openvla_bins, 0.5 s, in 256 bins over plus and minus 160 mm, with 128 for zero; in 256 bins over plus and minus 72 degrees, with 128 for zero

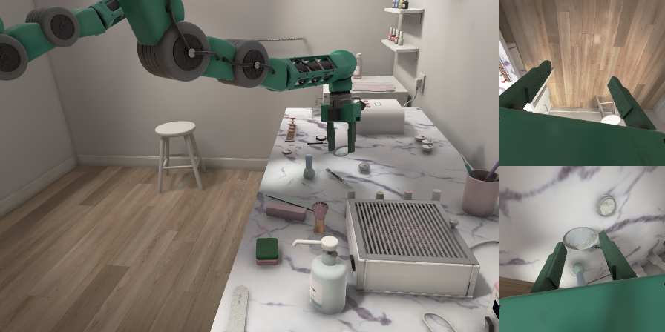R 277 -47 1094, 7 98 20, 68 10 -72, 57. L -299 -369 1279, 6 91 41, -92 -11 38, 104. Base. Camera 475, -6 -91 -41

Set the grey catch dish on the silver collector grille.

184 138 113 143 182 143 121 128 128 128 128 128 128 255 128 128 128
